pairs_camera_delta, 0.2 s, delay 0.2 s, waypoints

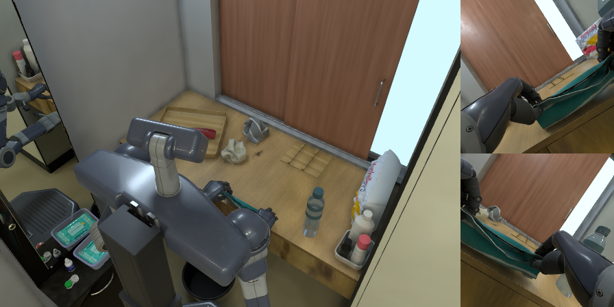R 142 253 1661, 31 3 95, 36 -93 -8, 0, tips 14 39 126, 19 56 127, 4 54 126, -13 48 122, -28 49 109. L -9 172 1740, 56 18 81, -48 86 14, 0, tips 16 -42 122, 21 -57 125, 4 -56 125, -13 -52 121, -28 -54 109. Base. Camera 2235, -1 -70 -72

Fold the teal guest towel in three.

R: position x=+17 y=-45 z=-10 rotation rx=+0.1 ry=-0.4 rz=-0.3 grip=-1 thumb thumb_x=+4 thumb_y=+30 thumb_z=-14 index index_x=+1 index_y=-19 index_z=-7 middle middle_x=+1 middle_y=-9 middle_z=-5 ring ring_x=+0 ring_y=-1 ring_z=+0 little little_x=+0 little_y=+0 little_z=+0 | L: position x=+17 y=-45 z=-9 rotation rx=+0.4 ry=-0.1 rz=-0.6 thumb thumb_x=+0 thumb_y=-7 thumb_z=-2 index index_x=+0 index_y=+5 index_z=-2 middle middle_x=+0 middle_y=+1 middle_z=+0 ring ring_x=+0 ring_y=+0 ring_z=+0 little little_x=+0 little_y=-1 little_z=+0 | base forward=+0 left=+0 turn_left=+0.0
